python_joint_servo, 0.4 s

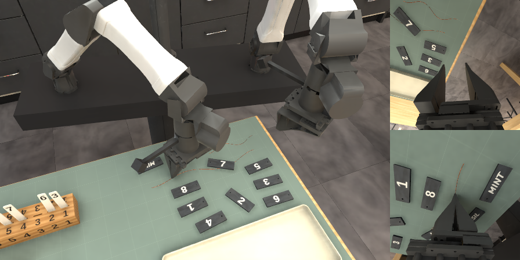R joints 47 47 76 58 91 -73, 393 -14 12, 1 -2 -100, -87 -49 0, 0. L joints 2 15 98 68 90 42, 359 261 128, -2 -1 -100, -65 76 1, 40. Camera 812 -21 666, -65 10 -76, 15 99 0
right.servo_j([0.812, 0.816, 1.328, 1.004, 1.588, -1.275])
right.gripper.move(0.000)
left.servo_j([0.030, 0.259, 1.714, 1.184, 1.565, 0.732])
left.gripper.move(0.040)

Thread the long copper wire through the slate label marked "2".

right.servo_j([0.777, 0.721, 1.474, 0.956, 1.577, -1.271])
